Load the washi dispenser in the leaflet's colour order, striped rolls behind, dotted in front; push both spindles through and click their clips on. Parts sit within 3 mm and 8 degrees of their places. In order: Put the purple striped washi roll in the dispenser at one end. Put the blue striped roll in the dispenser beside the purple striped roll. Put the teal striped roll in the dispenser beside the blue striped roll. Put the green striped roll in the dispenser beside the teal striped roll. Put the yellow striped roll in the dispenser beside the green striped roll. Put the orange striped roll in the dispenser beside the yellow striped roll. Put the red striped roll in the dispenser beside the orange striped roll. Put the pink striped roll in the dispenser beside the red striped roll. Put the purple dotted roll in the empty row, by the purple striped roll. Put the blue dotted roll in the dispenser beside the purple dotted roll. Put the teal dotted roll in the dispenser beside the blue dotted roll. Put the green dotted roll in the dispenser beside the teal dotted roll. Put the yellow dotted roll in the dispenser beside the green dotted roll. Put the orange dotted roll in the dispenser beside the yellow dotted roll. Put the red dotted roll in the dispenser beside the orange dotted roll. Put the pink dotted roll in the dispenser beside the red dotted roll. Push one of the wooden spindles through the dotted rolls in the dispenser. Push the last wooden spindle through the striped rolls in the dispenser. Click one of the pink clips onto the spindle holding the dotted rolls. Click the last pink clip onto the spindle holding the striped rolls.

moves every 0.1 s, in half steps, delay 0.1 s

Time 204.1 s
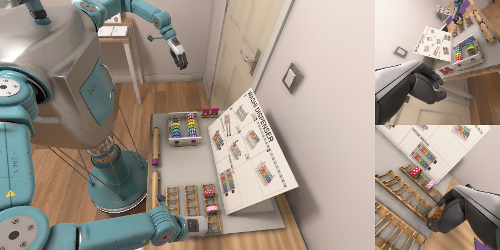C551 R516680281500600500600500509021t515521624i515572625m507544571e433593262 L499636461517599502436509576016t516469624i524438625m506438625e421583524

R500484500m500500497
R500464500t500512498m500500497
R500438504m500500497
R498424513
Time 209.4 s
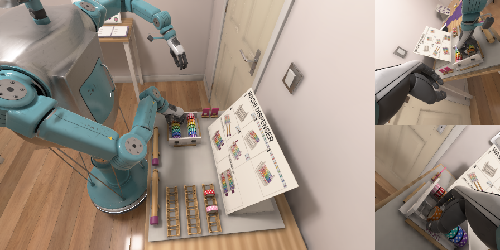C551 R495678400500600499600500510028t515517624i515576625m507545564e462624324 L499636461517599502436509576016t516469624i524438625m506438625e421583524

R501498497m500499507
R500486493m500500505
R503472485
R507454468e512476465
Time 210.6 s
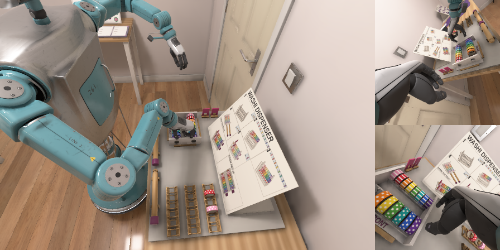C551 R509667365500600499600500510031t514514624i515579625m507543574e458611292 L499636461517599502436510576016t516469624i524438625m506438625e421583524

R544500400
R545500399
R544500398
R543500399e475470457
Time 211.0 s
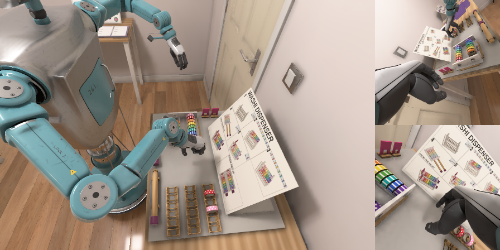C551 R518667344500600499600500509031t514514624i515579625m507543574e452606281 L499636461517599502436510576016t516469624i524438625m506438625e421583524

R544498400
R545498402
R542502406
R534516423
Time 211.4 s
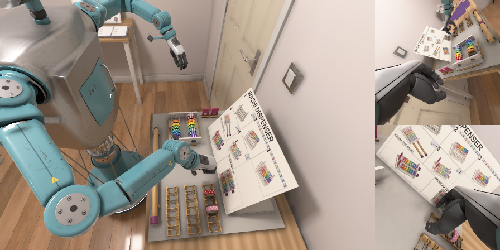C551 R526667326500600499600500509031t514514624i515579625m507543574e449602275 L499636461517599502436510576016t516469624i524438625m506438625e421583524

R525528444
R514532469
R505528488500502500500
R499516498
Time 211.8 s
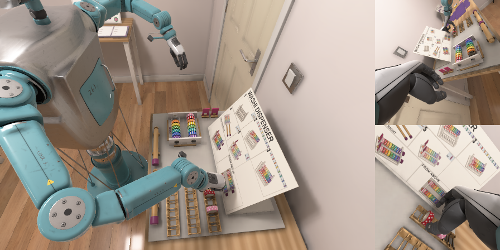C551 R532672313500600500600500509031t514514624i515579625m507543574e448603275 L499636461517599502436509576016t516469624i524438625m506438625e421583524

hold
hold
R500500500
R500502500
R500512500
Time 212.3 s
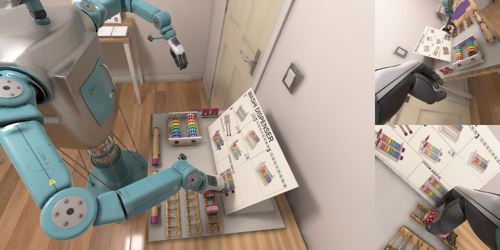C551 R532674313500600499600500508031t514514624i515579625m507543574e448603275 L499636461517599502436509576016t516469624i524438625m506438625e421583524

R500524500
R502528499
R502524499t500503500i500497500
R500518500t500509500i500491500
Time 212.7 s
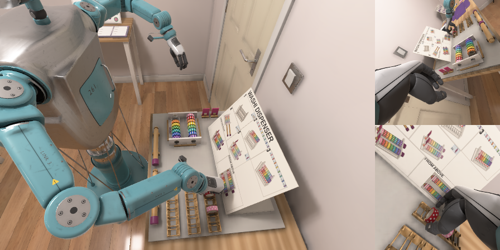C551 R532678312500600500600500508031t514514624i515579625m507543574e448606276 L499636461517599502436509576016t516469624i524438625m506438625e421583524

R500512500t500501500i500497500
Rt501506499i501495499m500500499
Rt501510498i501491498m500500497
Rt501514498i501487498
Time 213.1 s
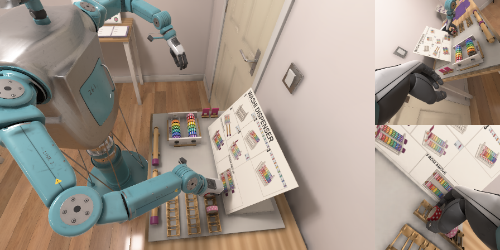C551 R532680312500600500600500508024t515519624i515573625m507543574e448607277 L499636461517599502436509576016t516469624i524438625m506438625e421583524

Ri501488498m500500497
R500496500t501512498i502488498m500500497
R500482500t501512498m500500497
R500462500m500500497e498476489
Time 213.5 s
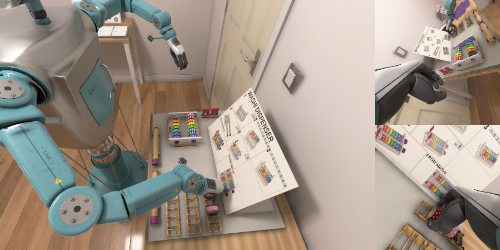C551 R532680313500600499600500508021t515521624i516572625m507543569e448606276 L499636461517599502436509576016t516469624i524438625m506438625e421583524

R499438505i501488497m500500497e497466483
R494424513e496464481
R484438540497500499500m500500497
R475462568495498499500
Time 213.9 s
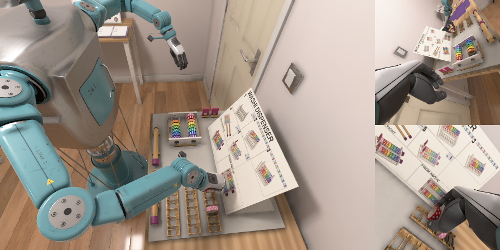C551 R531667315500600499600500508021t515521624i516571625m507543566e448600274 L499636461517599502436509576016t516469624i523438625m506438625e421583524

R465486595493498500500
R461496604491500501500m500501499
R460500609491500501500
R458500610493500500500e541518555
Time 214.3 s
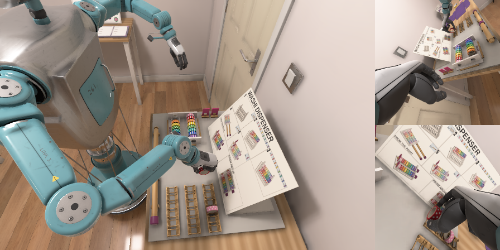C551 R524663334501600494600500509021t515521624i516571625m507544564e453604280 L499636461517599502436509576016t516469624i524438625m506438625e421583524

R458500610493500500500e543518563
R458498610491500501500e544520572
R457500609491500501500e543522581
R459498608491500501500e538520589
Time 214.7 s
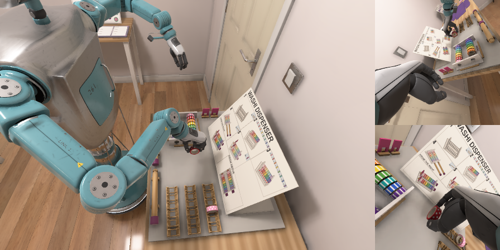C551 R514663357501599488600500509021t515521624i516571625m507544563e462608295 L499636461517599502436509576016t516469624i524438625m506438625e421583524

R459500608491500501500e533520596
R458500610493500500500e528518604
R458500610492500498500e522516610
R458500610492498498500e515512614
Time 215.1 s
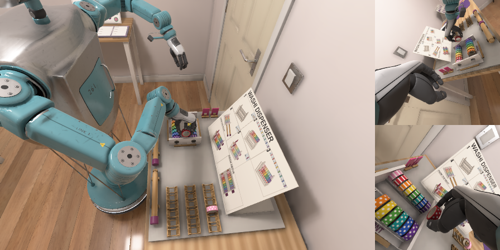C551 R507663377501598483600500509021t515521624i516571625m507544563e467611311 L499636461517599502436509576016t516469624i524438625m506438625e421583524

R457500609493498500500e507510614
R458500603493500500500e497506613
R465504587493500500500
R474514566495500499500
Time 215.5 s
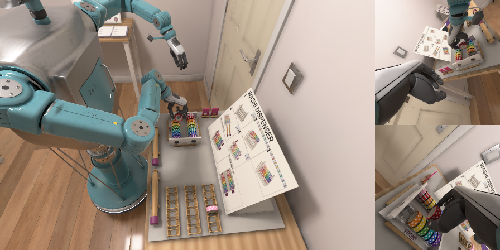C551 R497663402502597476600500509021t515521624i516571625m507544563e468613340 L499636461517599502436509576016t516469624i524438625m506438625e421583524

R486536531497500499500
R495552503
R500548488
R501532486
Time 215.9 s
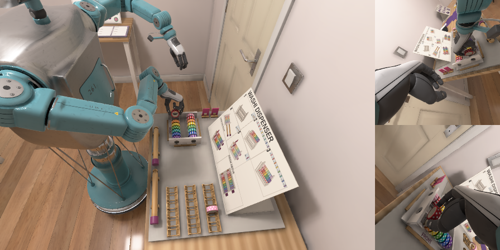C551 R494671407502596474600500509021t515521624i516571625m507544563e465617344 L499636461517599502436509576016t516469624i524438625m506438625e421583524

R499516491
hold
R500500500
hold
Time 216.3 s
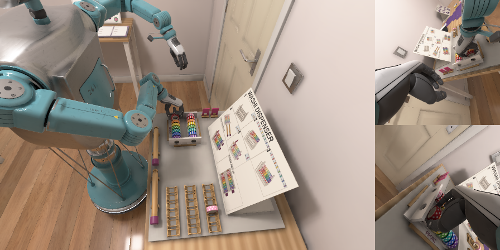C551 R494674406502597474600500509021t515521624i516571625m507544563e465618343 L499636461517599502436509576016t516469624i524438625m506438625e421583524

R502500499
R501508495503500501500
R500516493505500501500
R499512498507500500500
R500504504
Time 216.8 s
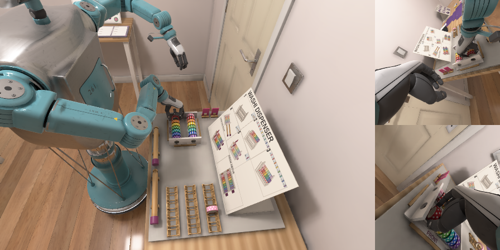C551 R494676405502597477600500509021t515521624i516571625m507544563e464619341 L499636461517599502436509576016t516469624i524438625m506438625e421583524

R500502504510500501500
R500502500515500503500
R500502493522500501500
R501502490524500502500
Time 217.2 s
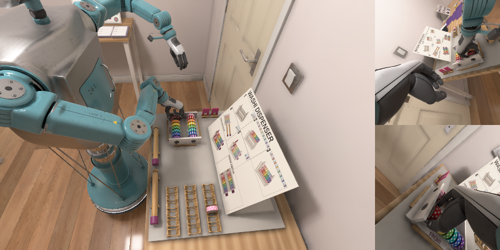C551 R495677405501599487600500509021t515521624i515571625m507544563e464621336 L499636461517599502436509576016t516469624i524438625m506438625e421583524

R500502488527500503500
R501502490524500502500t501510498i501491498m500501499
R501506495t500503500i500497500m500500499
R499510498t500499500i500501500m500499500
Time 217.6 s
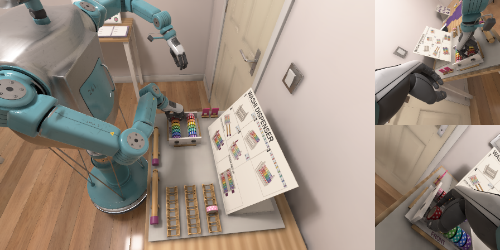C551 R495677404500600503600500509022t515521624i515572625m507545563e463623327 L499636461517599502436509576016t516469624i523438625m506438625e421583524

Rt500499500i500501500m500499501
R500502500t500498500i500501500
Rt500498500i500502500
Rt500495500i500505500m500500502
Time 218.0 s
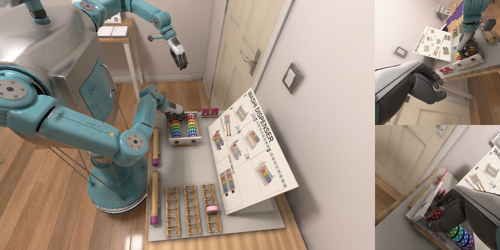C551 R495678404500600503600500509025t515519624i515574625m507544564e462624327 L499636461517599502436509576016t516469624i524438625m506438625e421583524

Rm500500506
Rt500497500m500500506
R501498497m500500506
R500484493m500500505
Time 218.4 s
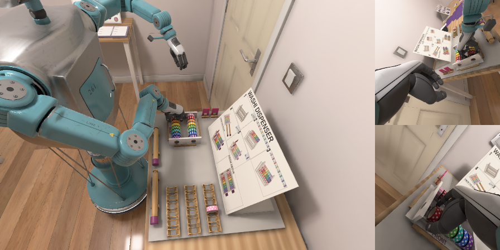C551 R495678404500600503600500509031t515515624i515578625m507544570e462624327 L499636461517599502436509576016t516469624i524438625m506438625e421583524

R502468483
R508452463503500501500
R515446443
R527462419m499500501e504472419
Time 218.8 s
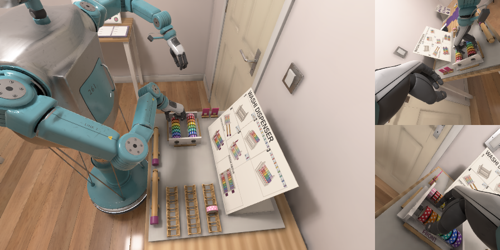C551 R496671399500600504600500509031t515514624i515578625m507544573e463622323 L499636461517599502436510576016t516469624i524438625m506438625e421583524

R536486403503500501500e491474406
R540498393e480476398
R539500392503500501500e473476402
R540500391503500501500e467472408
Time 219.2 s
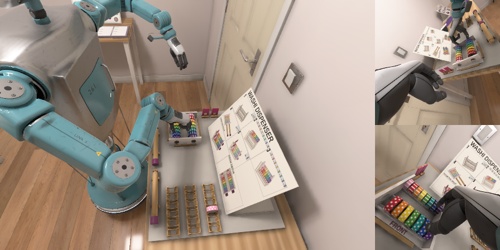C551 R504667375500600506600500509031t515514624i515578625m506544574e460615299 L499636461517599502436510576016t516469624i523438625m506438625e421583524

R540500391505500501500e464470414
R540500391e461468421
R540500391503500501500e460470431
R542500390504500500500e460468440
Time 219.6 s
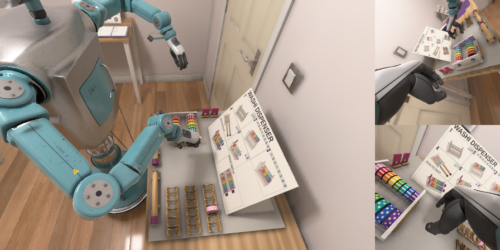C551 R513667352499600509600500509031t515514624i515578625m506544574e452608282 L499636461517598502436510576016t516469624i524438625m506438625e421583524

R540502391e465468448
R540500391504500500500
R540500391
R540498391504502500500
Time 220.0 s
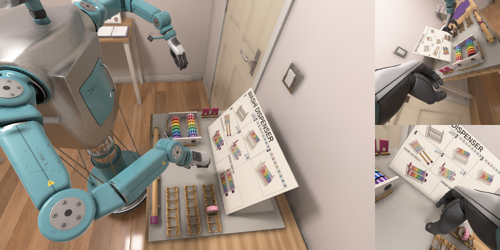C551 R521667329499599511600500509031t515514624i515578625m506544574e445602273 L499636461517599502436510576016t516469624i523438625m506438625e421583524

R541500392
R541500392503500501500
R539502396503500501500
R532514412504500500500
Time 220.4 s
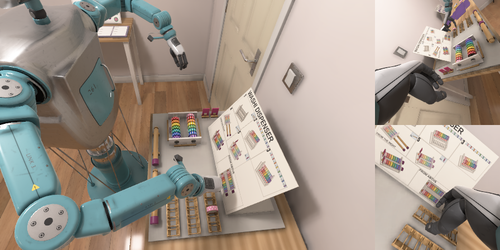C551 R530667307498599514600500509031t515514624i515578625m506544574e443599269 L499636461517599502436510576016t516469624i524438625m506438625e421583524

R523528433
R513532462
R506528487
R500518500
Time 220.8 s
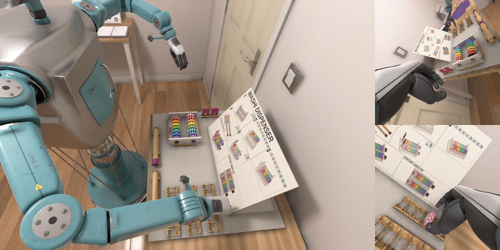C551 R533672297498599516600500509031t515514624i515578625m506544574e443600271 L499636461517599502436509576016t516469624i523438625m506438625e421583524

hold
R500500500
hold
R500502500
R500512500e504498502
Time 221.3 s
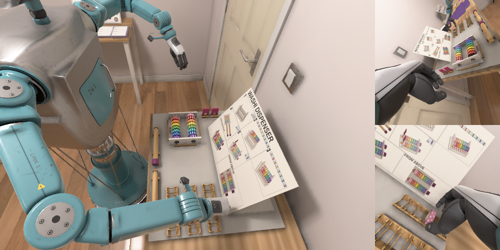C551 R533674297499599515600500509031t515514624i515578625m506544574e444601271 L499636461517599502436509576016t516469624i523438625m506438625e421583524

R500522500
R502526499
R500526500t501503500i500497500
R500518500t501509500i500492500
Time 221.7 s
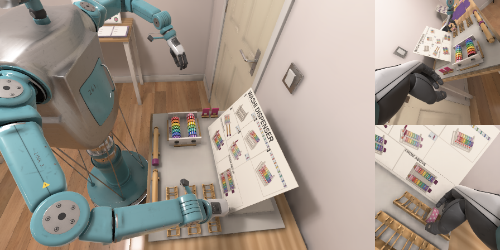C551 R533679297498599516600500509031t515515624i515578625m506544574e445603273 L499636461517599502436509576016t516469624i524438625m506438625e421583524

R500510500t500501500i500498500
Rt500505499i500495499m500500499
R500502500t500509498i501491498m501500497
Rt501514498i501487498
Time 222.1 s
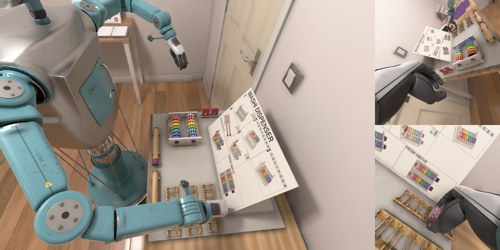C551 R533680297499599515600500509023t515520624i515573625m506544573e445604273 L499636461517599502436509576016t516469624i524438625m506438625e421583524

Rm500500497
R500498500t501512498m500500497
R500484500t501512498i502488498m500500497
R500464500m500500497
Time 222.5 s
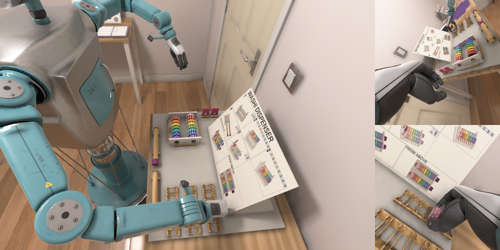C551 R533680297498599515600500509021t515522624i515572625m506544569e445604273 L499636461517599502436509576016t516469624i524438625m506438625e421583524

R499438505m500500497
R495422512
R485436539m500500497
R477462567
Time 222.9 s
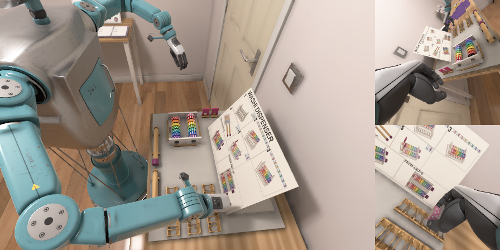C551 R532666301499599515600500509021t515522624i516572625m506544566e443598269 L499636461517599502436509576016t516469624i524438625m506438625e421583524

R469484590
R464496602m500501498e508504507
R461500608e514510513
R461500608e518516519
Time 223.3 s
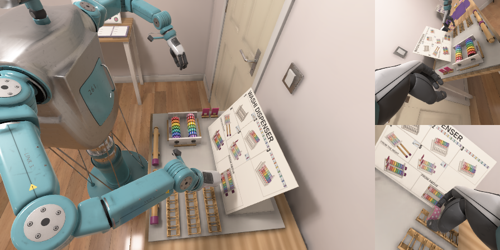C551 R526664318499599515600500509021t515522624i516572625m506544563e443598269 L499636461517599502436509576016t516469624i524438625m506438625e421583524

R461500608498500501500e524522525
R461500608e529526534
R461502608e532528539
R461500608e533528545
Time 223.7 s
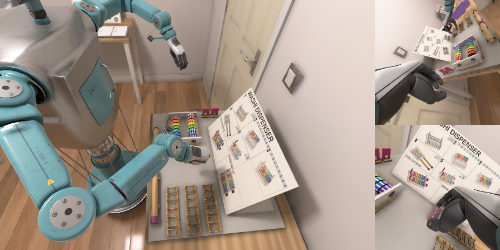C551 R517663344499599514600500509021t515522624i516572625m506545563e449604277 L499636461517599502436509576016t516469624i524438625m506438625e421583524

R460502607e537530552
R461500608e538530561
R461500608e538530568
R461498608e537528576
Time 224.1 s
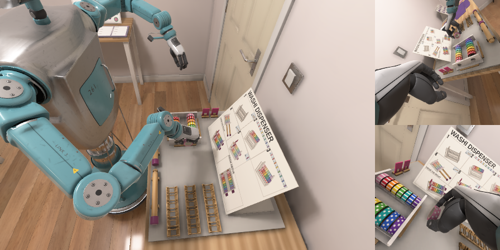C551 R508664367499599514600500508021t515522624i516572625m506545563e457610289 L499636461517599502436509576016t516469624i523438625m506438625e421583524

R461500608e534528582
R461500608e531526589
R461502608e525524594
R462502606e520522597
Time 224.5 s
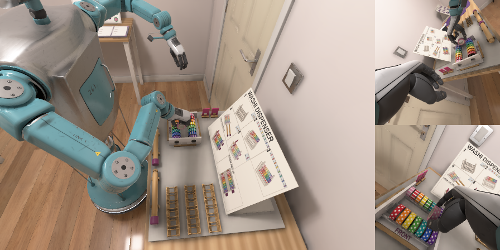C551 R500664390498599514600500509021t515522624i516572625m506545563e464615308 L499636461517599502436509576016t516469624i524438625m506438625e421583524

R468504595e513518590
R475508580e506514578
R485512553499498498500
R493512532
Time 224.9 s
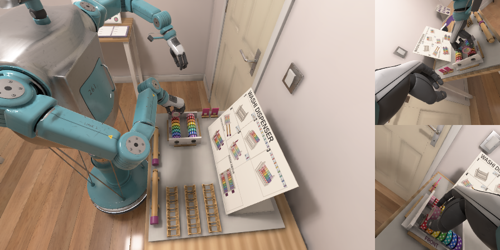C551 R495665407499599514600500509021t515522624i516572625m506545563e466618324 L499636461517599502436509576016t516469624i523438625m506438625e421583524

R496510514500500500500
hold
hold
Rt502512498
R500502500
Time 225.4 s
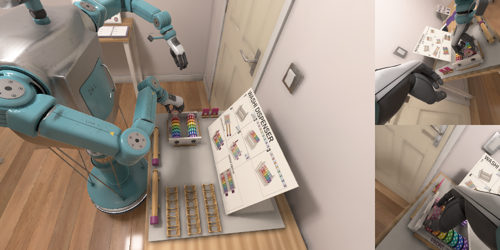C551 R494666408499599514600500509021t515522624i516572625m506545563e465619326 L499636461517599502436509576016t516469624i524438625m506438625e421583524

R500512500502502499500
R500526500503504501500
R499534498
R500536500500502500500
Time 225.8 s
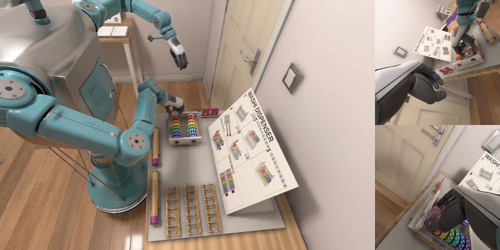C551 R494670408499599515600500507021t516522624i516572625m506545563e464622326 L499636461517599502436509576016t516469624i524438625m506438625e421583524

R501528502
R499520505
R500516504
R501516502t501509498i500491498
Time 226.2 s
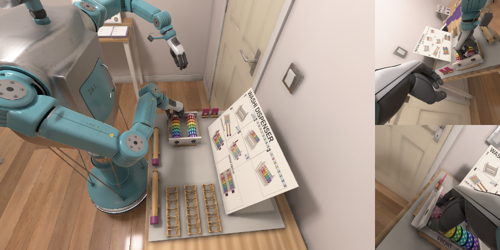C551 R494675409499599514600500507021t516522624i516572625m506545563e462624327 L499636461517599502436509576016t516469624i524438625m506438625e421583524

R499514498503500501500t501503500i500497500
R499510498t500499500i500501500
R499504498503500501500t501499500i501501500
Rt501498500i501502500
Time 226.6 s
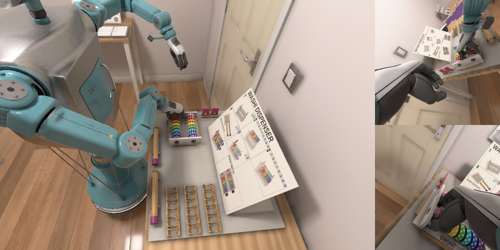C551 R494678409499599516600500507023t516520625i516573626m506545563e461625326 L499636461517599502436509576016t516469624i524438625m506438625e421583524

R500500500t500498500i500502500
Rt500495500i500505500m500500502
Ri499504500m500499506
Rt499497500
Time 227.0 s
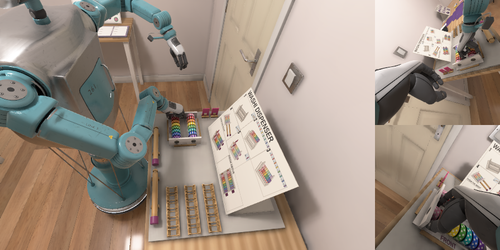C551 R494678409498599516600500507029t516517625i516577625m506545564e461625326 L499636461517599502436509576016t516469624i524438625m506438625e421583524

R500498500m500500506
R501482497m500500506e509488495
R501466490e513480486
R496452473m500500503e512480470
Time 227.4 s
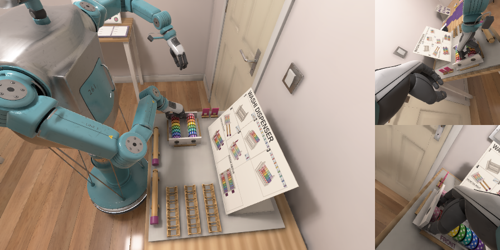C551 R494676408499599516600500507031t515515625i515578625m506544572e463623325 L499636461517599502436509576016t516469624i524438625m506438625e421583524

R486446452e508480451
R471456427497500499500e499484431
R461470409493498500500e489486418
R450488399488498500500e482488418
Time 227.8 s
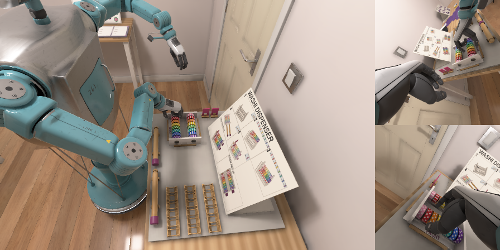C551 R490666397499599515600500507031t515515625i515579625m506544574e463619311 L499636461517599502436510576016t516469624i524438625m506438625e421583524

R449496400484498500500e479488424
R454502409481498499500e479488436
R459502422484498500500e479490448
R469502444488500500500e483492463
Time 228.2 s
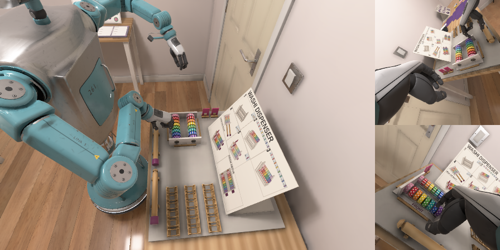C551 R481665378500600506600499508031t515515625i515579625m506544574e459617300 L499636461517599502436510576016t516469624i523438625m506438625e421583524

R482502464493500500500
R491502484496500500500
hold
hold
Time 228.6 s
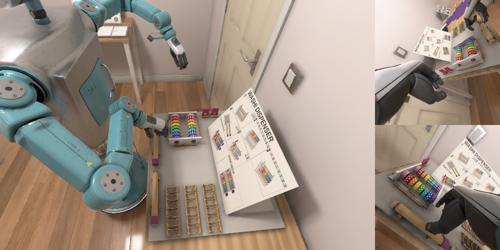C551 R477665370500600500600500509031t515515625i515579625m506544574e456616294 L499636461517599502436510576016t516469624i524438625m506438625e421583524

hold
hold
Rt500497500i500504500m500500504
Rt500489501i503512501m499504522
Rt500480500i505522500m498526543
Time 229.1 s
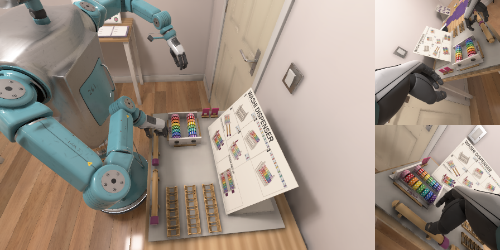C551 R476665370500600500600500508034t515513625i515581626m506543577e456616294 L499636461517599502436509576016t516469624i524438625m506438625e421583524

Rt500478499i506521499m499552544
Rt500484498i506511499m500555526
Ri504505498m502533506
Rm502517499
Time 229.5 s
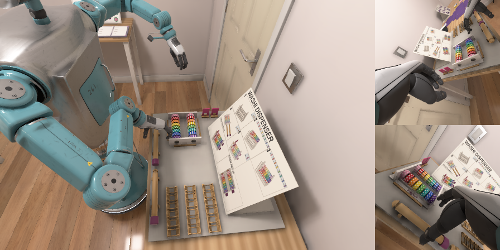C551 R477665370500600500600500509096t515489623i523603625m505599626e456616294 L499636461517599502436509576016t516469624i524438625m506438625e421583524

Rm501507500
Ri500502500
hold
hold
